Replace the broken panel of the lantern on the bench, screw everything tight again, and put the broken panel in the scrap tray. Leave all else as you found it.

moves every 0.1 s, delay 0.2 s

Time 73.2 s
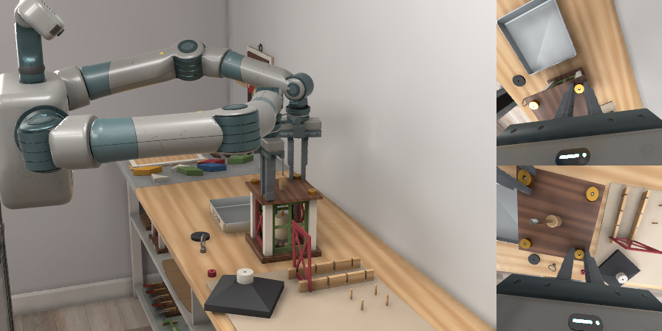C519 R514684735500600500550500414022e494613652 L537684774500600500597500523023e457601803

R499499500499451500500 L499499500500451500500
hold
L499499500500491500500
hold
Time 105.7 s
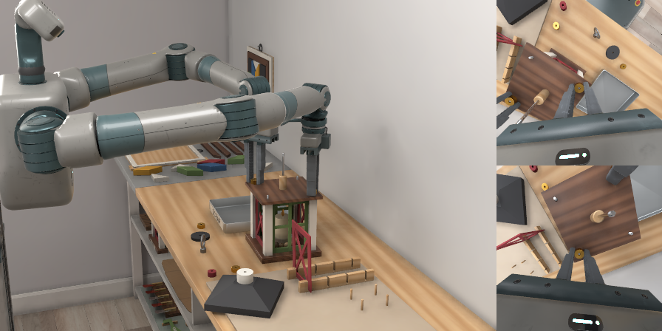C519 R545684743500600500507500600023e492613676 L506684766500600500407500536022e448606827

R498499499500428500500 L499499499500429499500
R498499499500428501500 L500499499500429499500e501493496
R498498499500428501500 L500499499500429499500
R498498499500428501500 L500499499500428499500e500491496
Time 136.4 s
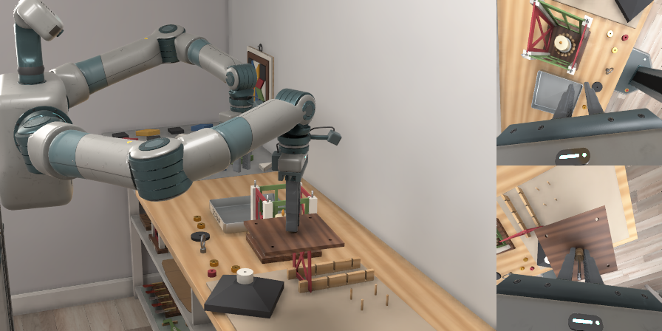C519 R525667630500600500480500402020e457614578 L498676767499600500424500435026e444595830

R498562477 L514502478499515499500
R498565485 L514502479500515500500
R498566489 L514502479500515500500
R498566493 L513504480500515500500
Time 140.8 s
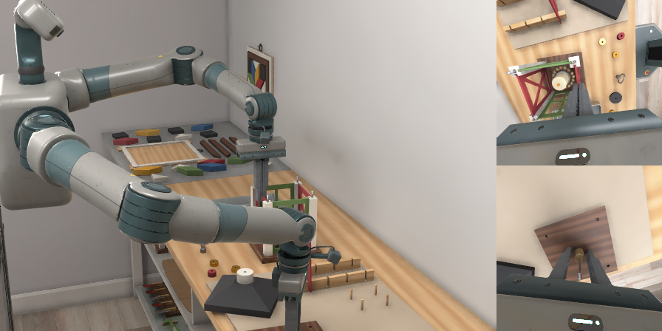C519 R525722617500600500480500402039e454630575 L510690750500600500403500475002e455607814

R498452500 L499449501e495473497
R498451501 L498448501e495474496
R499456505500502500500 L498447501e495474495
R500462511500504500500 L498447501e495474493
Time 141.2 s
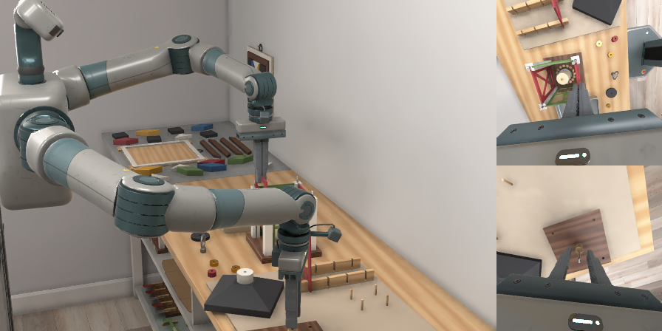C519 R525707617500600500480500402039e452625574 L510674750500600500403500475002e453598814

R502470519500508500500 L499447501e495475492
R503475528500511500500 L499449501e495476491
R504480538500515501500 L498451503
R504482545499517501500 L497455508
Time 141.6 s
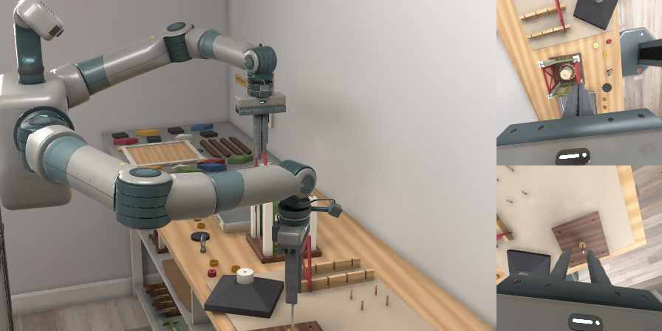C519 R526696622501600500473500404039e454622575 L510657750500600500403500475002e450588812

R505484550499519500500 L496463524
R505485553500519500491 L496473540
R505486554500520500500 L494486556e482498535
R505487554500520500500e529492532 L493497565e479503542
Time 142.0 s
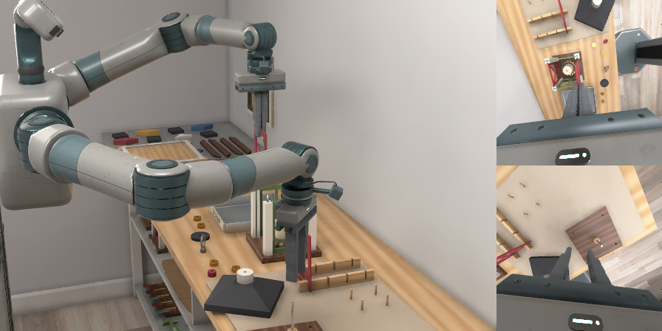C519 R528691637500600499454499411030e462621583 L510644756500600500403500475002e447583815

R506488554500520500500 L493507569501499498500e476507546
R505489553500520499500 L494515568501499495500e475512548
R506489553500519499500 L496523566503500490500e471515550
R506490553500519499500 L497529563504500486500e467516551
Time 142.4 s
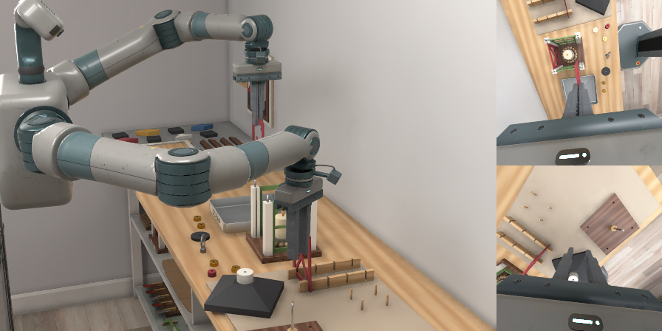C519 R530687655499600499434499425030e472618593 L508645778502600500403502474002e439584831

R506491553501520500500 L498536560505500483500
R505492554501520500500 L499542555505500481500
R505493553501519500500 L500549549505500481500
R505495551500518500500 L501554542505500481500
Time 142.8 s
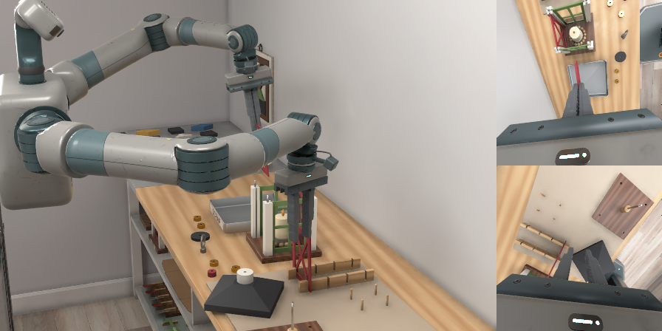C519 R532684673500600500419500442030e480616606 L508656799520598505406521474002e427590848

R505497546500517499500 L502558534505500482500
R504500540500515499500 L502559525505500482500e482538524
R502502529500511499500 L501555516504500484500e488536517
R501504518500508500500 L501546508503500486500e493531511
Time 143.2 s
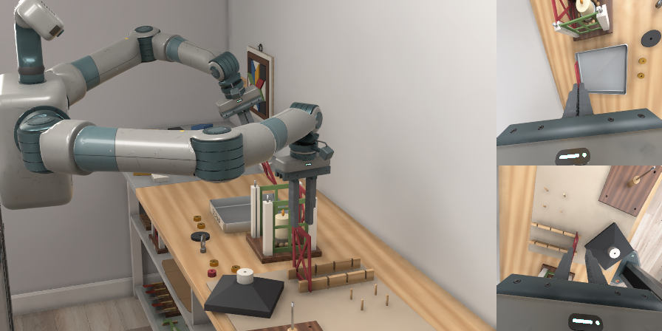C519 R534684689500600500409500459030e486616619 L509675811540591511412542476002e418602860

R500504508 L500533503502500490500
R500504504 L500521501502500494500
L500509500501500497500
hold
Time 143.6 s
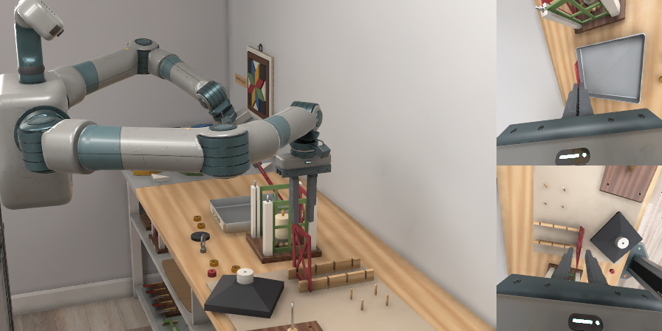C519 R535685694500600499406499466030e488616623 L509689814552584514419554478002e416611863

L499500499
hold
hold
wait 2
R499499499
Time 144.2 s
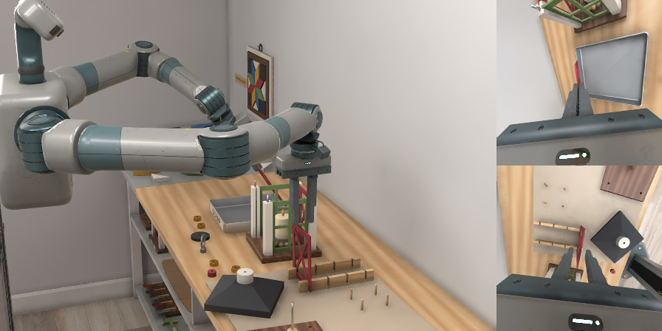C519 R535686694500600500406500466030e488616623 L509690814553584514419555478002e416612863

R498499498 L500499499
hold
hold
R499500499
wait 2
R500508499500501500500 L498506499
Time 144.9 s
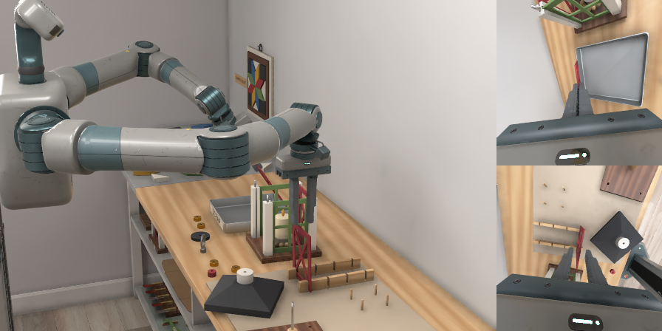C519 R535686694500600500406500466030e488616623 L510690813553584514419555478002e416612863

R500517499501502499500 L497514499
R500522499 L496522499
R500520499 L497524500
R500513499500501500500 L497520500
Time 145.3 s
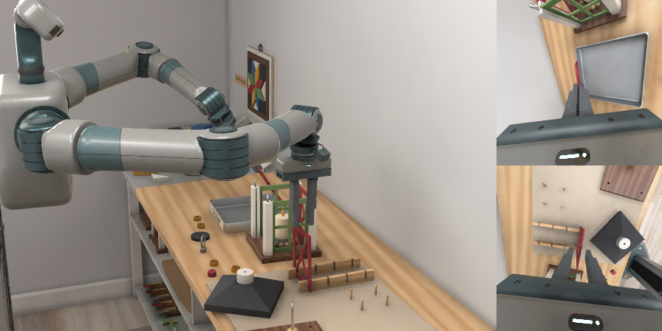C519 R535689694500600500406500467030e488619622 L509693813553584514419554478002e416614863

R499507500500501500470 L497515500
R499503500 L498509499
L498505499500500500537
L499502499
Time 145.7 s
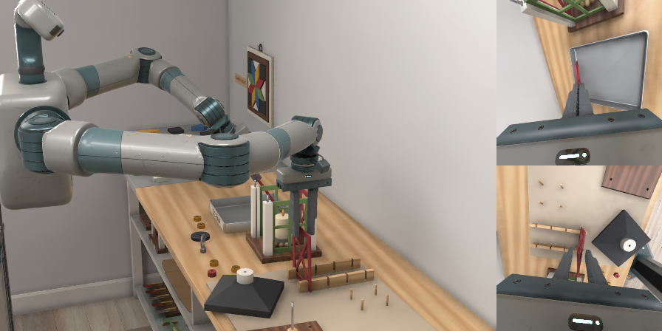C519 R535694693500600500405500468010e488621622 L509700813553584514419555478002e417618863

hold
hold
L499500500
L497507499
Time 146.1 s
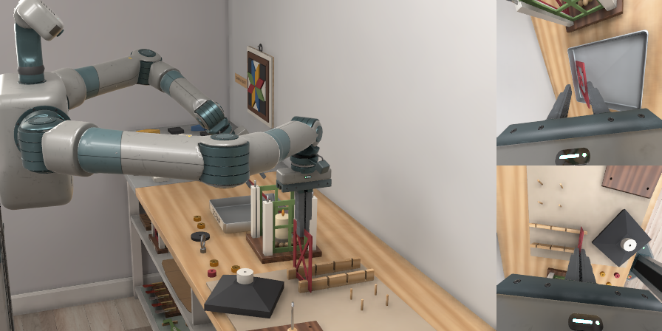C519 R535694694500600500405500468003e488621622 L509701813553584514419554478039e417618863

L494516499
L489522497e501513500
L485524496e500513500
L482525495e499513501
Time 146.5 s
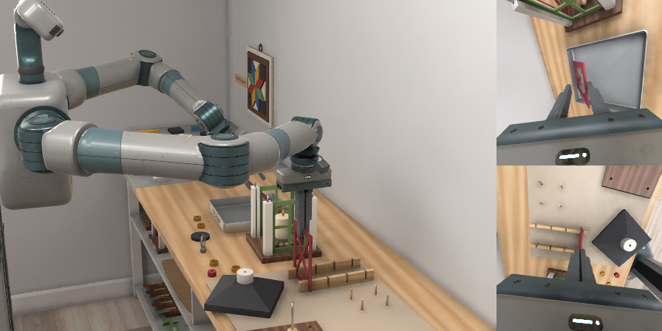C519 R535694694500600500405500468003e488621622 L508704813553584514419554478039e417621863

Re501499503 L481526495
L482527495
L484526495
L485527495
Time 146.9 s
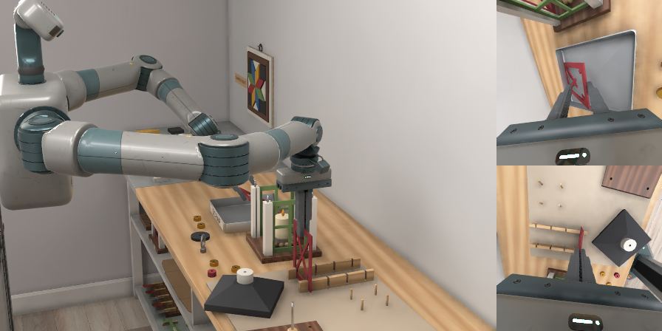C519 R535694694500600500405500468003e488620622 L502713812553584514419555478039e416625864

L485526496
L486519496
L486512496
L486505496
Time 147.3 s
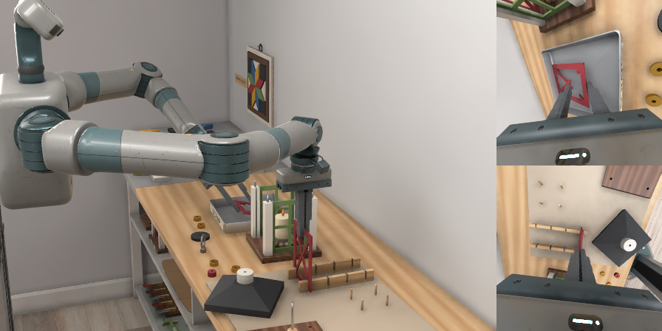C519 R535694694500600500405500468003e488620622 L497722810553584514419554478039e415631864

L486501496
hold
hold
hold
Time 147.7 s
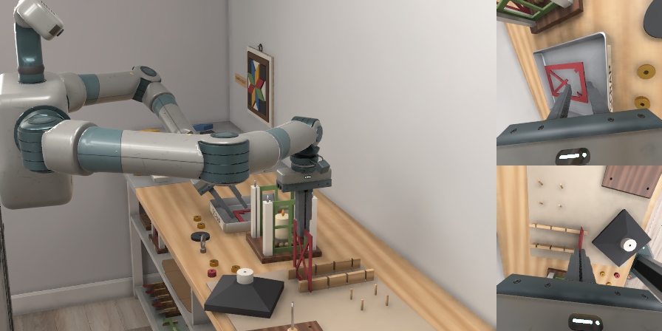C519 R535694694500600500405500468003e488620622 L493724809553584514419555478039e414633864

hold
R499490500 L499492500
R499479500 L498483499
R499465500 L497474499499499501500
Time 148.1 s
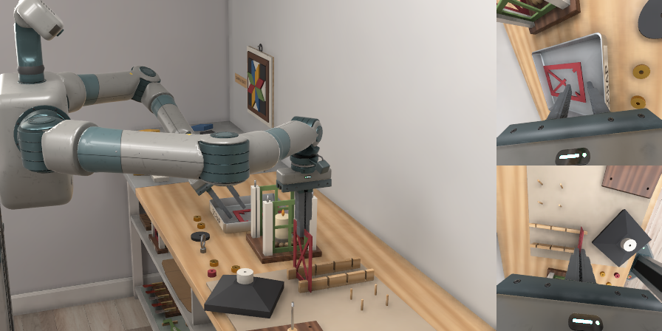C519 R535694693500600500405500468003e488620622 L492724809553584514419554478039e414633865

R498457500 L496470498499497502500
R496448503499500500500 L494469497498495504500
R495441508499501500500 L492470496497493505500
R492438515498501499500e501481512 L489472495495490507500e505479497
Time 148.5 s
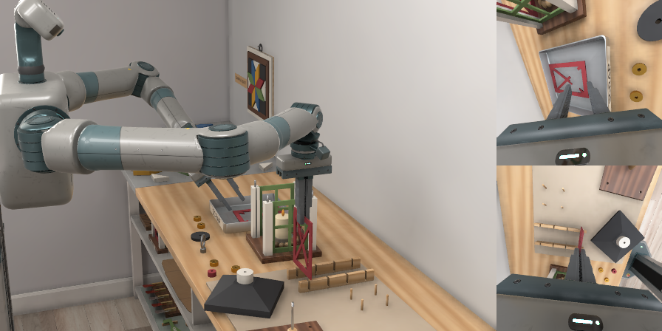C519 R535681694500600500405500468003e487614622 L491715809551585514419553475039e413628865

R489438522e502467523 L486474493494488508500e507479497
R486441529498501499500e503466530 L483476491494487509500
R484445536498502500500e502462536 L482477490494487509492
R480451542 L481477490494487510500
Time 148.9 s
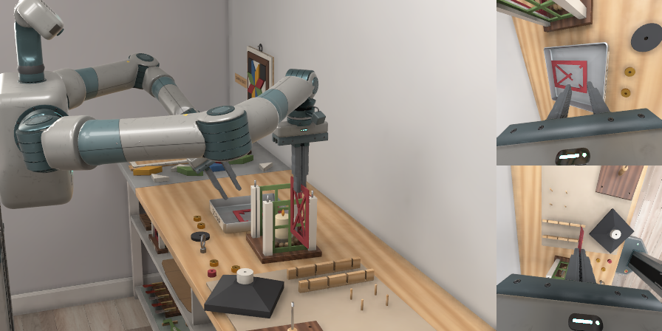C519 R532661700501600499405501469003e488603628 L488706806542590514419544462039e414621865

R478458548499502500500 L481478490493487510500
R476465552499501500500 L481478489493487510500
R475471555498501499500 L480479489493487510500
R473478557498501499500 L480478488494487509500
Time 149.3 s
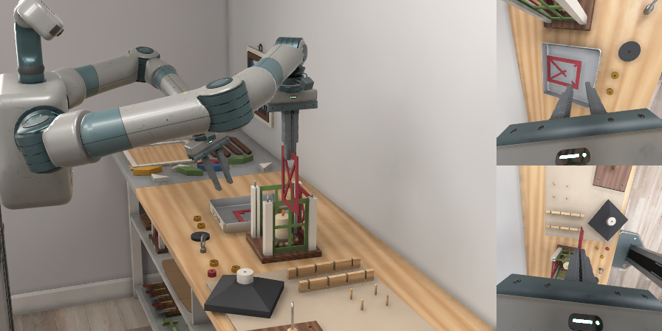C519 R526646715501600497404500471003e489594642 L482699803529595513421531447031e416616864

R473484558 L479479488494487510500
R472492559499501500500 L479479487494487510500
R473499559499502500500 L479480487494487510500
R475509553 L479481487494487509500
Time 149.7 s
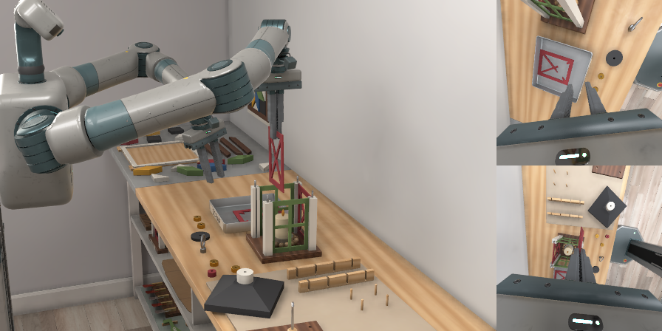C519 R517640735502600494404500472003e489589659 L475692800517598509428519433031e417612863

R479516543500501499500 L480483487494488509500
R486520527 L481485488494489508500
R493521513 L484488488495490507500
R497519504e502509505 L487494491496492506500
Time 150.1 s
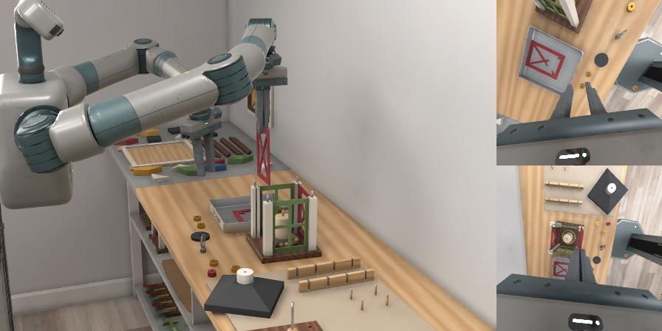C519 R510644751502600493404500474003e488590673 L468686796506600504437506423031e417609862

R499515500500500500500 L491498493498495504500
R499510499 L494501496499497502500
R498506499 L496502498
L498502498
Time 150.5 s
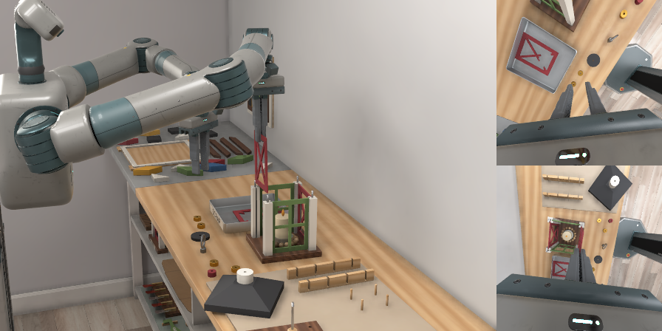C519 R510650752502600493404500474003e488592674 L465685793500600500443501418031e416609862

Le502500499
hold
hold
hold
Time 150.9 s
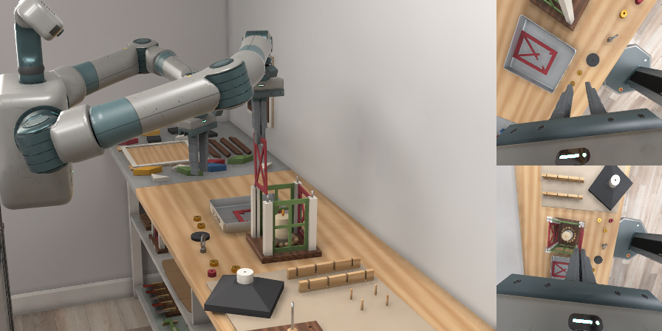C519 R510651752502600493404500474003e489592674 L465686793500600500443500418031e416609862

hold
R500500498500501500500
R500501498
R500504497
R499505498500501500500
R499506499
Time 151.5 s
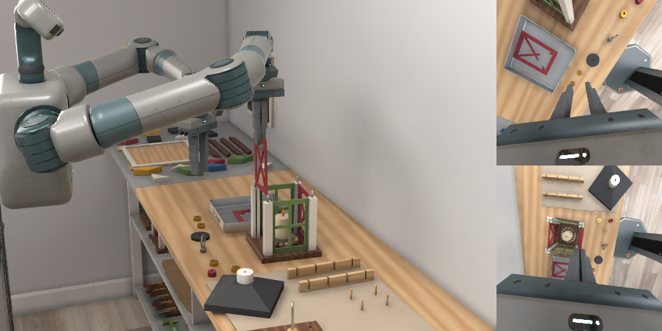C519 R510651752502600493403500474003e489593674 L465686793500600500443500418031e417609862

R499505500
R499505501
R499504501
R498505500 L499499499
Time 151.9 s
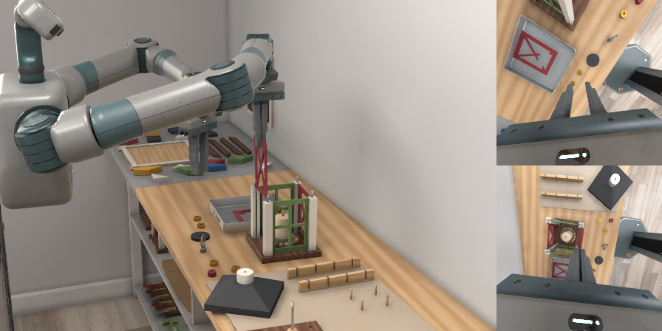C519 R510654752502600493403500475003e489594674 L465686793500600500443500418031e417609862

R499505499
R499505499
R499503499501500500500
hold
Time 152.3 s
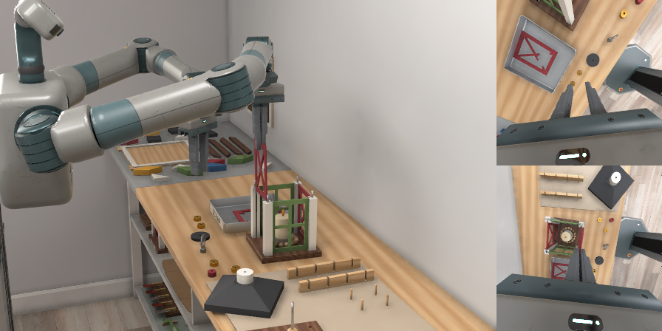C519 R510656753502600493403500475003e489595674 L465686793500600500443500418031e416609862

hold
hold
R499505496504500501500
R500511493506500501500
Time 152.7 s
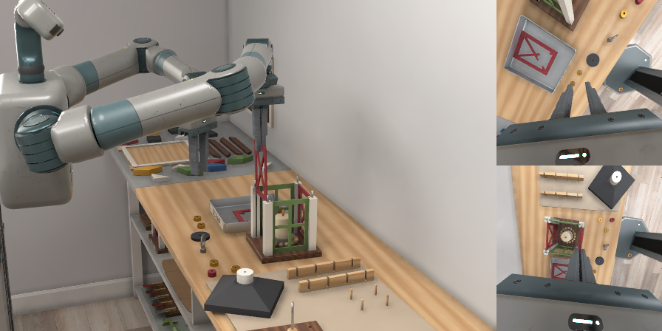C519 R510656753502600493403500475003e489595674 L465686793500600500443500418031e416609862

R500520491507500502500
R500526492506500502500
R500531495504500501500
R500534497
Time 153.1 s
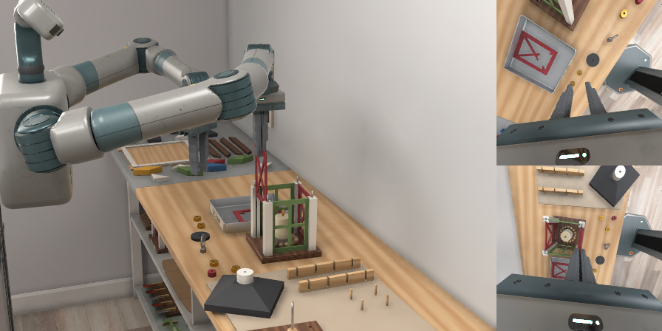C519 R510662751501600499403500475003e491600668 L465686793500600500443500418031e416609862

R499536499
R499536499
R499536499
R499536499
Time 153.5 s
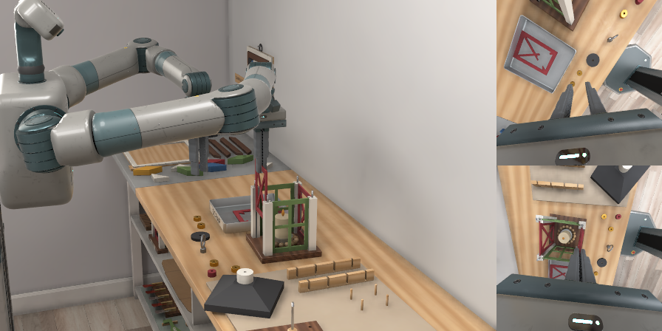C519 R510674750500600501403500475003e493607666 L465686793500600500443500418031e416609862

R499536499
R499535499
R499527499
R499520499
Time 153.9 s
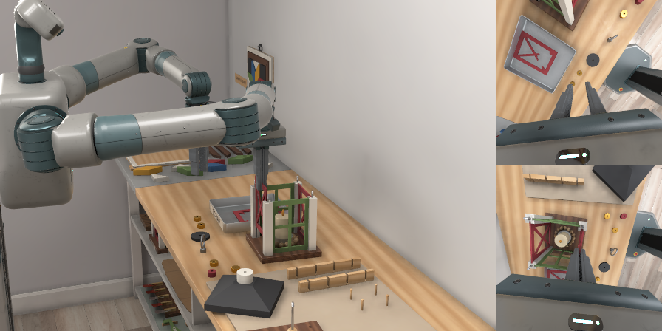C519 R510686750500600501403500475003e494614666 L465686793500600500443500418031e416609862

R499512499
R499508499
R499504499
hold
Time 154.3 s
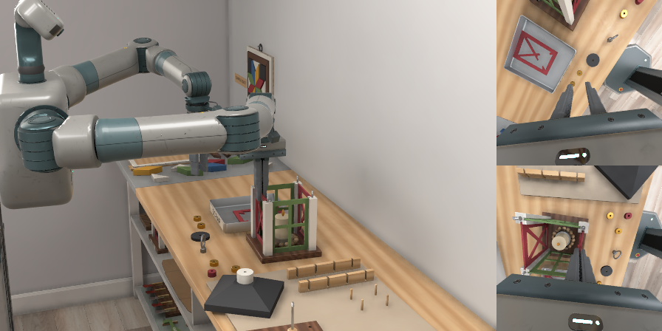C519 R510692750500600501403501475003e494617666 L465686793500600500443500418031e416609862

hold
R499500499500500500527
hold
hold
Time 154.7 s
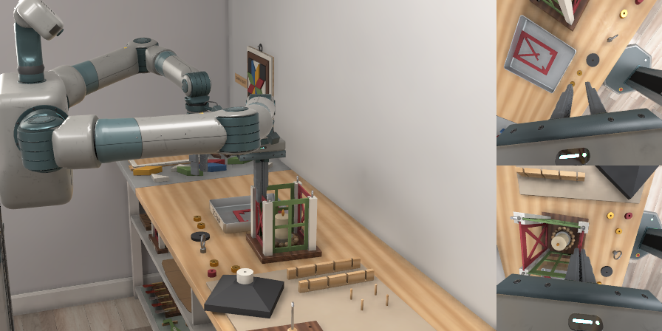C519 R510693750500600501403501475020e494618666 L465686793500600500443500418031e416609862

hold
R499497499
R499488499
R499478499
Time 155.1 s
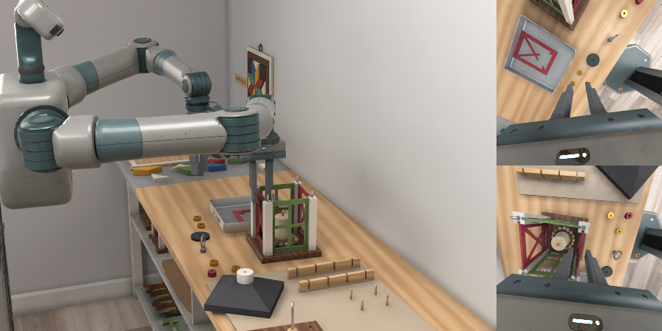C519 R510693750500600501403500475030e494618666 L465686793500600500443500418031e416609862

R499471497500499500500
R499471494500498500500
R501476482500495500500
R503484468500492500500
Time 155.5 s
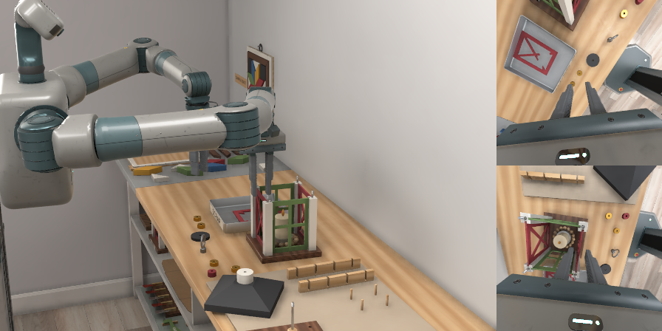C519 R510685750500600501403501474030e494613666 L465686793500600500443500418031e416609862

R504492452500489500500
R506497440500487500510e498499447
R506500433500485500500e495500440
R507502430500484500500
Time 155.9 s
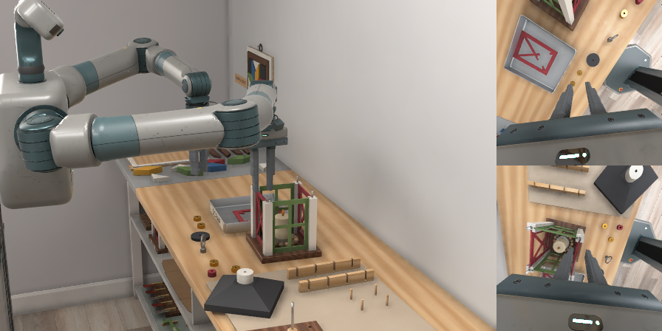C519 R512681737501600501407501464040e493611653 L465686793500600500443500418031e416609862

R506503430500484501500
R506503431499484501500
R506504432499484501500
R506504432499483500500
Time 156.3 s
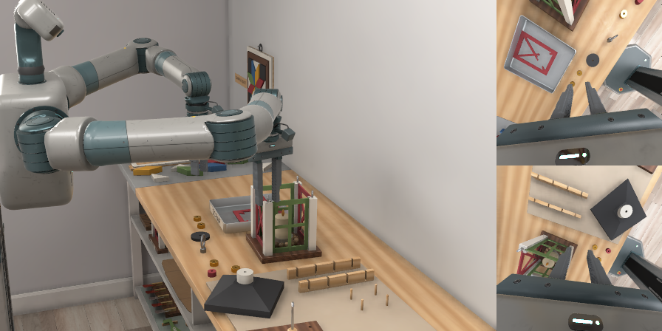C519 R514682714500600501415501447040e490612631 L465686793500600500443500418031e416609862

R507505431499484500500e479504446
R506505431499484500500
R507506431499484500500
R506506432500484500500
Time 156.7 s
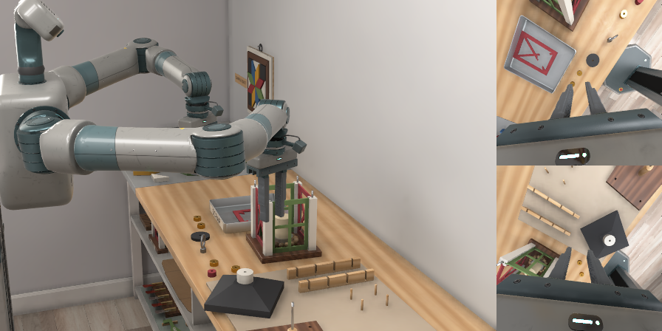C519 R517684691500600501427501432040e483614612 L465686793500600500443500418031e416609862

R506507432500484500500
R506507432500484500500
R506508432499483500500
R506508432499483500500e471506464
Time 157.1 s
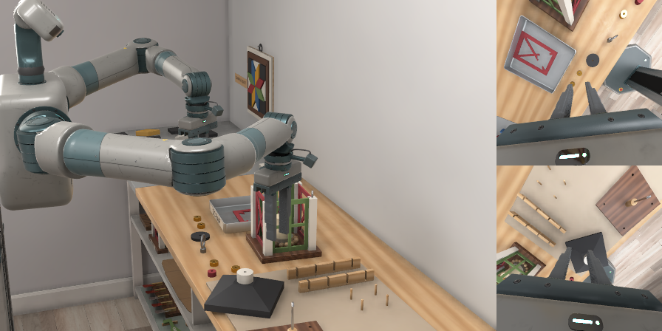C519 R519687668500600501441501419040e473617595 L465686793500600500443500418031e416609862

R507508432499484500500e472504468
R507508432499484500500e472504470
R506510433499484500500e474505474
R506511434499484500500
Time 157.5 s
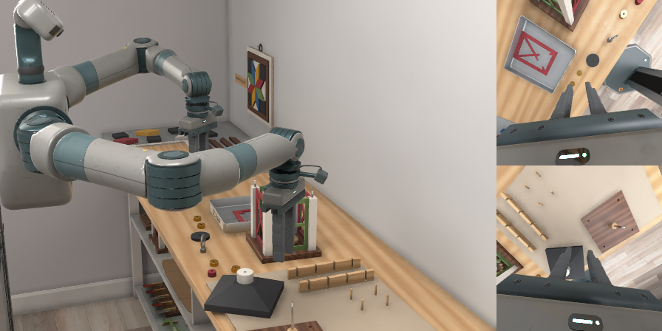C519 R522690645500600501457501410040e463619583 L465686793500600500443500418031e416609862

R505512439499485499500
R505512446500486499500
R503511460500489499500
R502509473499493500500
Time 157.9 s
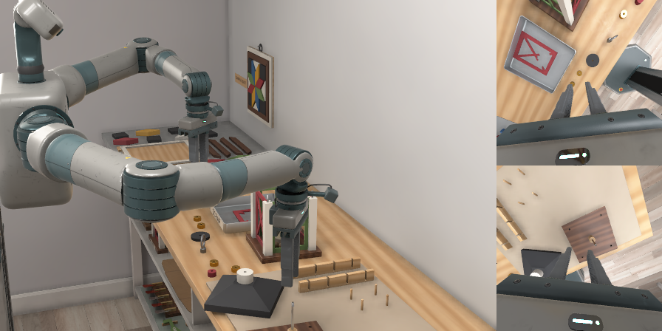C519 R524694624500600501474500403040e454621575 L465686793500600500443501418031e417609862

R500506487499496500500
R500504495
hold
R499500500
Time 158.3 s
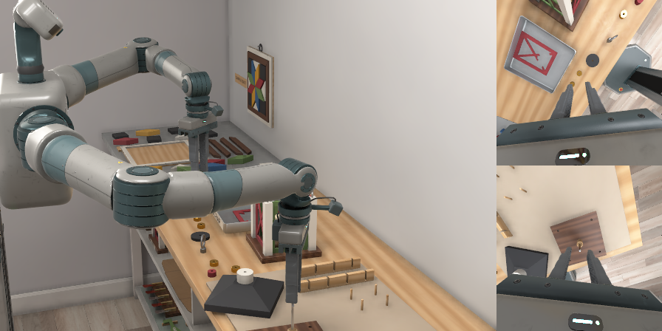C519 R525697617500600500481500402040e452622573 L465686793500600500443501418031e417609862

hold
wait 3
R499498503
hold
hold
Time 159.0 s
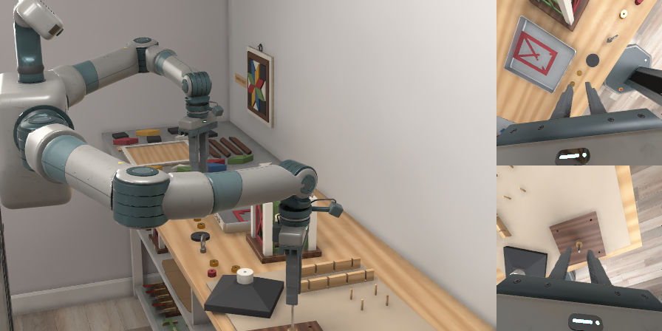C519 R525697617500600500481500402040e452622573 L465686793500600500443501418031e417609862

hold
hold
R498509501
R498521501
R498536500
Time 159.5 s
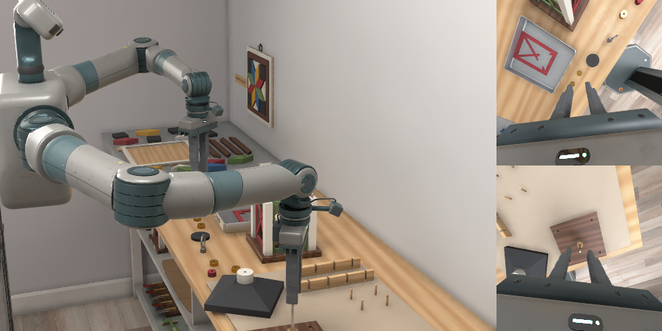C519 R525698618500600500481500402040e452622574 L465686793500600500443501418031e417609862

R498545500
R499549500
R498548500e507512506
R498539500
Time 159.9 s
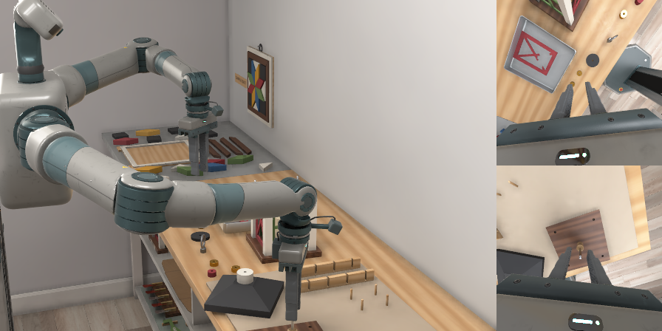C519 R525711618500600500481500402040e453627575 L465686793500600500443501418031e417609862

R498527500
R499515501
R499507500
hold
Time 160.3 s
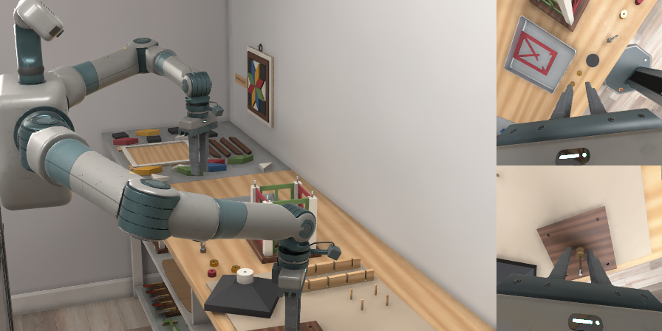C519 R525723617500600500481500402040e455629576 L465686793500600500443501418031e416609862

hold
hold
R499499501500500500461
hold
hold
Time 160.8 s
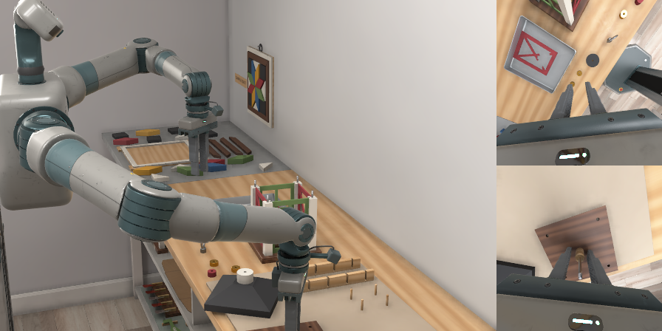C519 R525724617500600500481500402031e455630576 L465686793500600500443501418031e416609862

hold
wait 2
R499487501
R499474501
R499454501
